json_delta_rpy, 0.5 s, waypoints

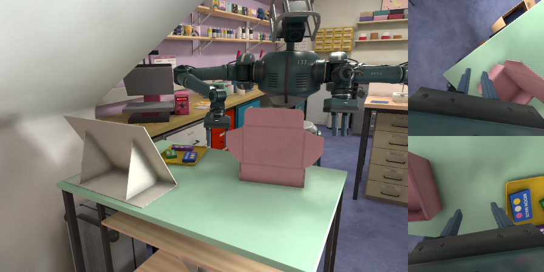R 399 -257 100, 9 1 -100, 15 -99 0, 66. L 432 215 193, 26 2 -96, 49 -86 11, 24. Base. Camera 1531 104 484, -90 -34 -28, -34 94 -2

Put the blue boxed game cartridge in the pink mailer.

{"right": {"position": {"x": -34.8, "y": -144.7, "z": -33.3}, "rotation": {"roll": -0.6, "pitch": 4.3, "yaw": 5.9}, "grip": 0.66}, "left": {"position": {"x": 1.9, "y": 14.1, "z": 9.5}, "rotation": {"roll": -2.0, "pitch": 3.8, "yaw": 5.4}}, "base": {"forward": 0.0, "left": -0.1, "turn_left": 0.0}}
